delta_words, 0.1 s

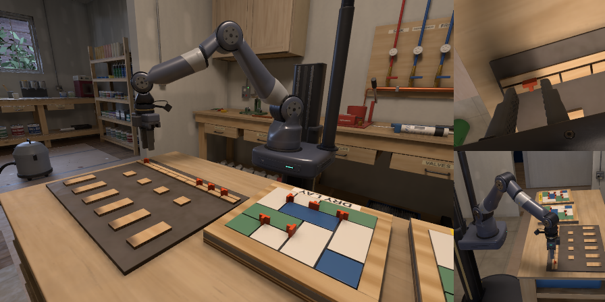R -285 213 805, 1 100 0, 76 -1 -65, 30. Base. Camera 290, 0 27 96, 100 -2 0

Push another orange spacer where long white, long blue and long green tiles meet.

R left 3 down 1 away 2 tipaway 0 B500500500
